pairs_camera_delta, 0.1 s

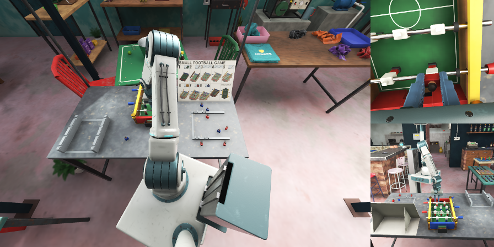R -208 -107 938, 0 56 83, 100 0 0, 22. Base. Head -67 56. Camera 810, 0 -56 -83

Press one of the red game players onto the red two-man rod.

position x=+0 y=-2 z=-2 rotation rx=+0.0 ry=+0.1 rz=-0.1 grip=+12 | base forward=+0 left=+0 turn_left=+0.0 | head pan=+0.1 tilt=+0.0
